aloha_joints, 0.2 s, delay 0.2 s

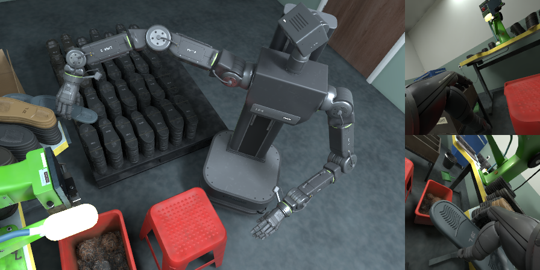R joints -9 108 -30 46 -15 54 107, 367 -750 800, 2 -11 -99, 100 6 1, 59, tips 13 5 104, 17 76 105, 4 76 106, -10 77 102, -23 74 92. L joints 6 33 -38 105 14 -13 34, 492 60 582, 40 -53 -75, -78 24 -58, 81, tips 13 10 103, 18 -88 105, 3 -90 105, -10 -90 102, -23 -88 86. Torso joints 491. Camera 967 -193 1706, -59 -5 -80, -27 95 14
[0.098, 0.573, -0.656, 1.832, 0.246, -0.230, 0.601, 1.00, 0.013, 0.010, 0.103, 0.018, -0.088, 0.105, 0.003, -0.090, 0.105, -0.010, -0.090, 0.102, -0.023, -0.088, 0.086, -0.155, 1.879, -0.521, 0.806, -0.264, 0.944, 1.870, 0.73, 0.013, 0.005, 0.104, 0.017, 0.076, 0.105, 0.004, 0.076, 0.106, -0.010, 0.077, 0.102, -0.023, 0.074, 0.092, 0.491]

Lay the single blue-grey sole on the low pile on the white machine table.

[0.098, 0.573, -0.656, 1.832, 0.246, -0.229, 0.601, 1.00, 0.013, 0.010, 0.103, 0.018, -0.089, 0.104, 0.003, -0.090, 0.105, -0.011, -0.090, 0.102, -0.024, -0.088, 0.087, -0.722, 1.841, -0.032, 0.472, -0.186, 1.131, 1.815, 0.55, 0.014, 0.037, 0.098, 0.017, 0.057, 0.105, 0.004, 0.066, 0.105, -0.010, 0.072, 0.103, -0.023, 0.074, 0.091, 0.491]
